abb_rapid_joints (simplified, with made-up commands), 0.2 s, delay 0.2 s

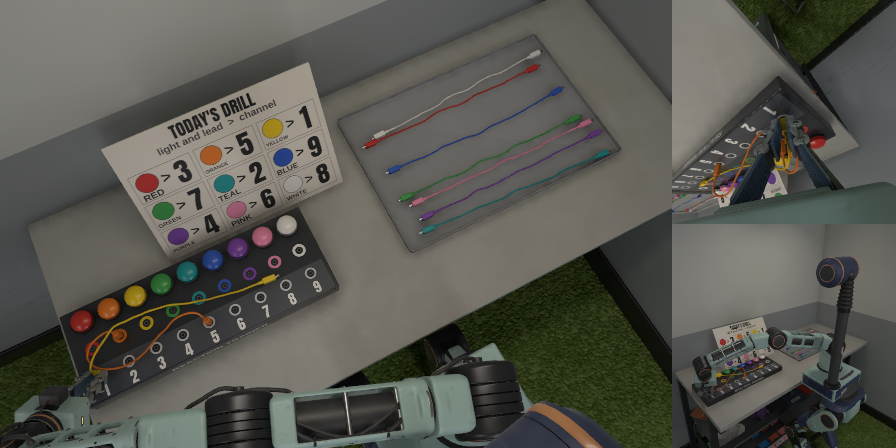R joints -70 70 4 38 -33 79 108, 381 590 71, 44 -23 -87, 48 88 1, 11. Torso joints 281. Base. Camera 88 214 1178, 31 -15 -94, -45 -89 -1
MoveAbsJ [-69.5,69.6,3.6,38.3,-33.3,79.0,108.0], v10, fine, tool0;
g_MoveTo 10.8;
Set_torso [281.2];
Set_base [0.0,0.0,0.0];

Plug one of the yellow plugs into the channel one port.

MoveAbsJ [-69.5,69.6,3.6,38.5,-33.2,78.9,108.0], v10, fine, tool0;
g_MoveTo 26.0;
Set_base [-0.1,-0.1,0.0];
